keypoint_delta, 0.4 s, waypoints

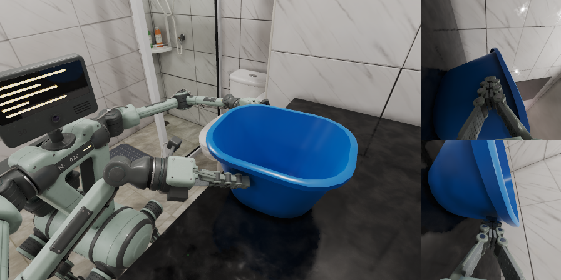R 48 369 358, 93 32 15, 36 -82 -44, 0. L 176 371 592, 46 -17 -87, 5 -98 21, 0. Camera 1436, -3 58 81, 100 4 0

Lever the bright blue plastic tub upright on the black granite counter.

R622502502497501513501493510 L604502489504496503503504501
